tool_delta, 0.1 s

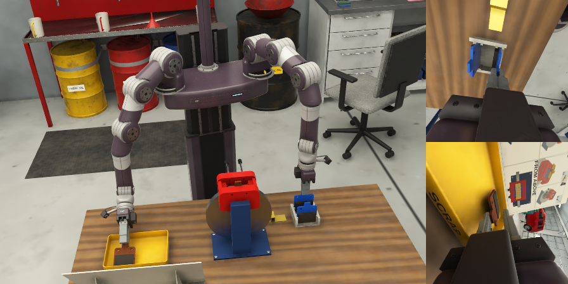R -421 1261 1277, 6 42 -91, 2 -91 -42, 29. L 301 1194 1452, -1 100 -1, -7 1 100, 5. Base. Camera 1311, -3 54 84, 100 6 0

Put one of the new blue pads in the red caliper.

R500501490500500500499 L500497457500498500495 B500500500
